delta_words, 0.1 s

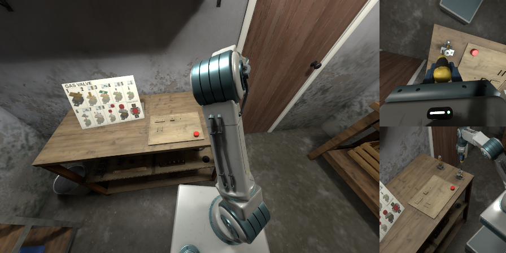R 207 470 544, 0 100 0, -89 0 -46, 32. Camera 691, 0 77 64, 100 0 0

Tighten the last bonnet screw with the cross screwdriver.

R left 1 up 4 near 1 ccw 12 close 9
